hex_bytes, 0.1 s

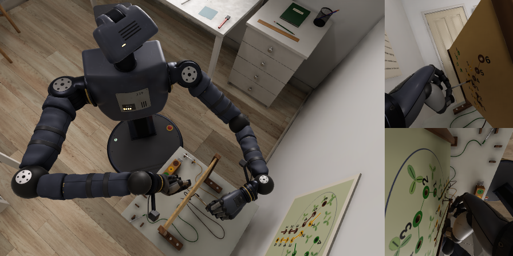R 68 859 190, 94 21 27, -20 98 -6, 8, tips 18 31 107, 18 63 108, 6 43 74, -9 40 66, -22 40 59. L 131 864 107, -74 65 -19, 48 71 52, 0, tips 18 -38 106, 19 -52 108, 7 -45 64, -10 -42 57, -21 -42 52. Base. Camera 1791, 8 89 44, 100 -9 0

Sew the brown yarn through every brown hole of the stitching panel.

800800800800800800EB480080080080080080080080080080080080080080080081E7F781180A8117E4FFF800800800800800800800800800800800800800800800800800800
